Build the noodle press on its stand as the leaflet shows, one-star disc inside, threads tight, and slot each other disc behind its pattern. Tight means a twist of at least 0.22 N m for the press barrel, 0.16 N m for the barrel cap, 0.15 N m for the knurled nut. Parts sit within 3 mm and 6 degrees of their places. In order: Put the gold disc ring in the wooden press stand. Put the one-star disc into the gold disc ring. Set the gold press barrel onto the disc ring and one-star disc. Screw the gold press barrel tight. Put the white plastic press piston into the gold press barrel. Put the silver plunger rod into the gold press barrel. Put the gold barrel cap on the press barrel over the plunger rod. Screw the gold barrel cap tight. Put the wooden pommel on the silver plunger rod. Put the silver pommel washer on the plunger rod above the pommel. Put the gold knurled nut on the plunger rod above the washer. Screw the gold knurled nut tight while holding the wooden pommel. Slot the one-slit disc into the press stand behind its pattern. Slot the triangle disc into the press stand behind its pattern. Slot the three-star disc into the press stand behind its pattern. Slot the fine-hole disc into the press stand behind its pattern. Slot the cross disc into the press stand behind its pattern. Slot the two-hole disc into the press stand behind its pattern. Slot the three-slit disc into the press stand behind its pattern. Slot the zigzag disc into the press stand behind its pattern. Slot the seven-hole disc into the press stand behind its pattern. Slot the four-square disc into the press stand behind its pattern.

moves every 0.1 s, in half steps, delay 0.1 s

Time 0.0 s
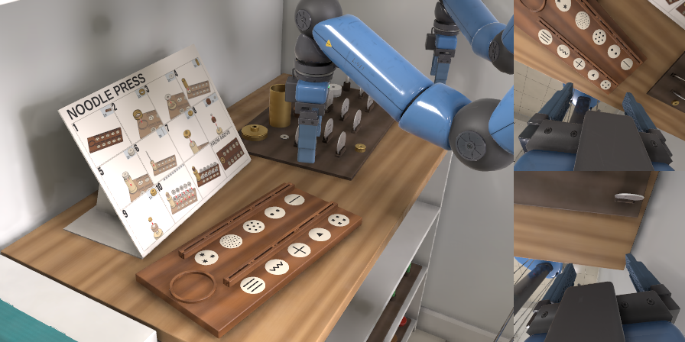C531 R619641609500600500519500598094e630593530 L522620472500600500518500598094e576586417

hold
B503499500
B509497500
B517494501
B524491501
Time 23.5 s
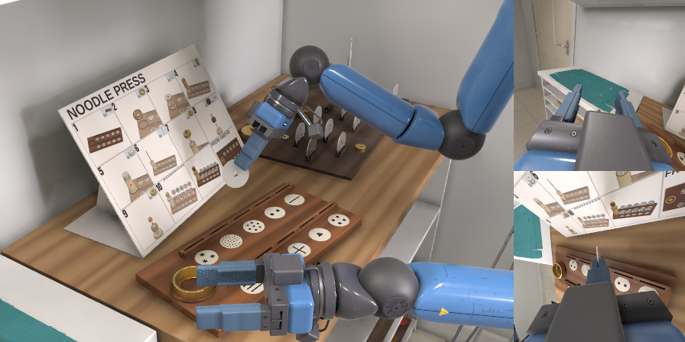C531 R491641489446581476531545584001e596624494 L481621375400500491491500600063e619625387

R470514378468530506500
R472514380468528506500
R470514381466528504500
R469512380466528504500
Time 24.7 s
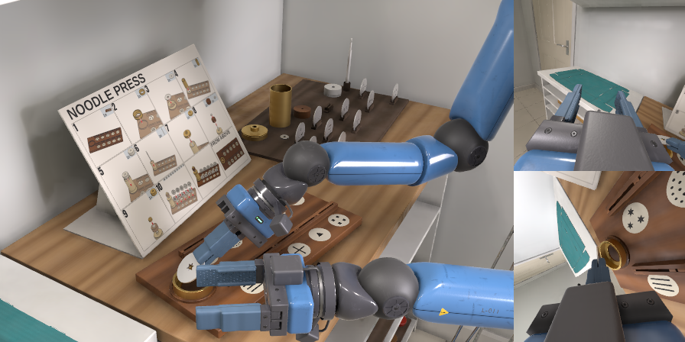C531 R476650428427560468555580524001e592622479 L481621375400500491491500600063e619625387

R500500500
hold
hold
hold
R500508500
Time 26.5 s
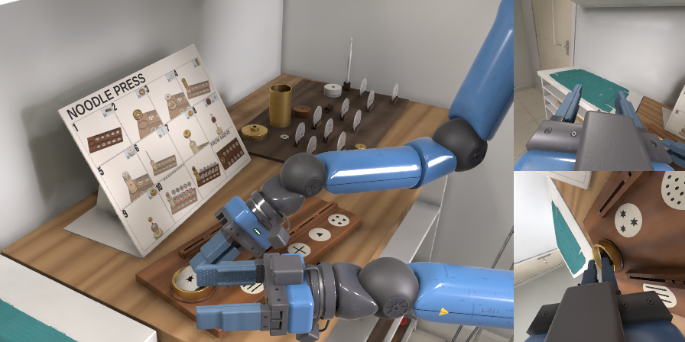C531 R475656428427561468556579524013e591621479 L481621375400500491491500600063e619625387

R499502499515500465500
R500502500515500465500 L500500500
R501502501515500465500
R501502501517500464500
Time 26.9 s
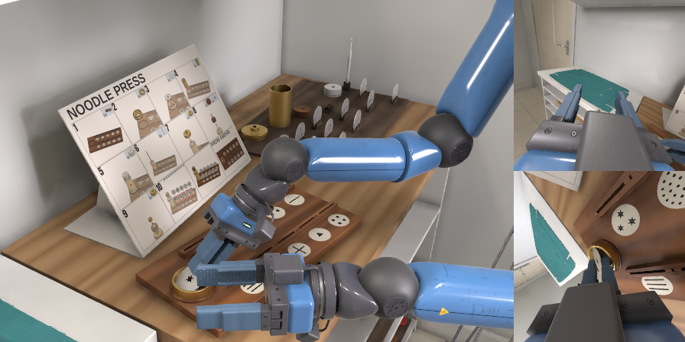C531 R475656428443579475572562531013e581617474 L481621375400500491491500600063e619625387

R503502500515500465500
R503502500514500467500
R504500501510500477500
R506494503506500487500
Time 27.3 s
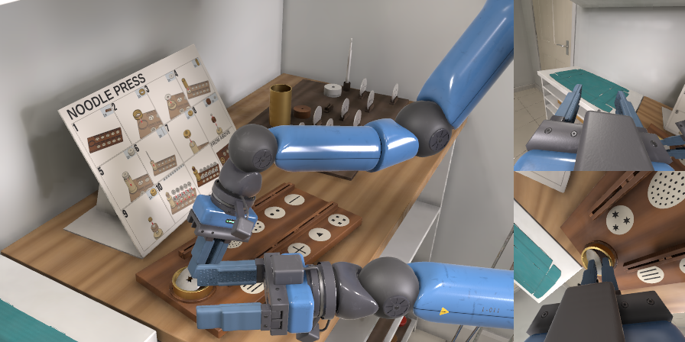C531 R475657428466593485585537537013e569608469 L481621375400500491491500600063e619625387

R510492504505500488500
R507490504505500486500
R506486503508500480500
R506480503512500475500
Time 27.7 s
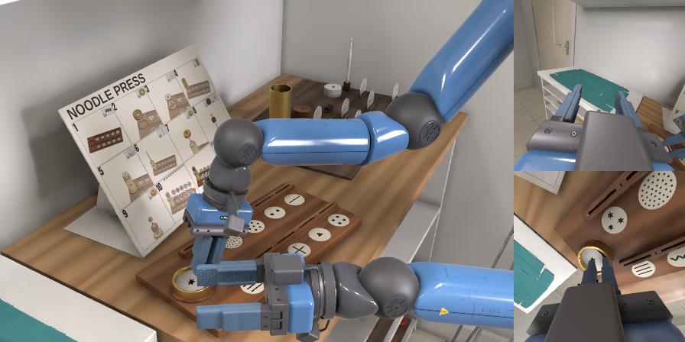C531 R477656429475596489588528538013e564604467 L481621375400500491491500600063e619625387

R504470501513500474500
R503464503512500475500
R500468506508500483500
R499478510505500488500
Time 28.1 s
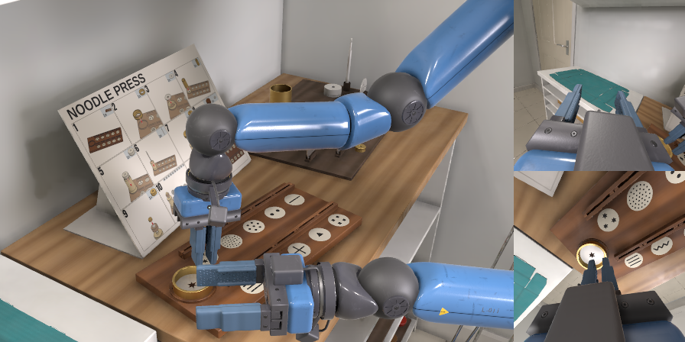C531 R478650429494600498592506540013e554592463 L481621375400500491491500600063e619625387

R499488510
R499494504
hold
hold
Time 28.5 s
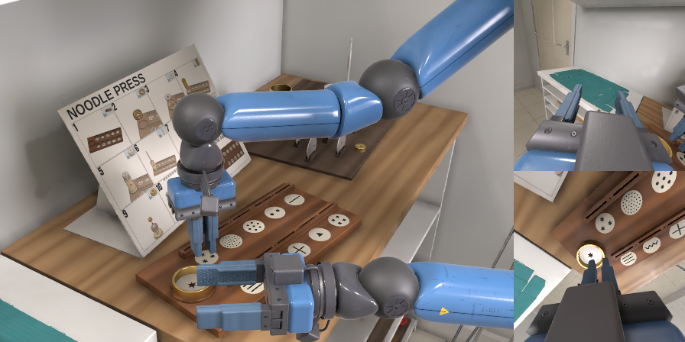C531 R478647431500600500592500540013e551588462 L481621375400500491491500600063e619625387

hold
R506498529500482500503
R514496564500464500507
R520496594499448499500
R524492611499438499505
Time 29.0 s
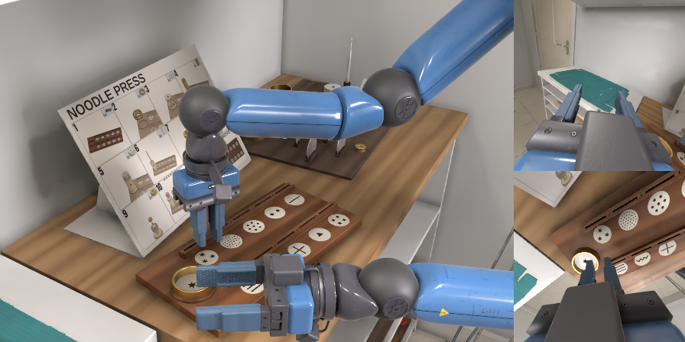C531 R479646440500600500583500556020e554593466 L481621375400500491491500600063e619625387

R527492619500432500500
R527492619501430501505
R527492619503432503500
R525492618503432506505
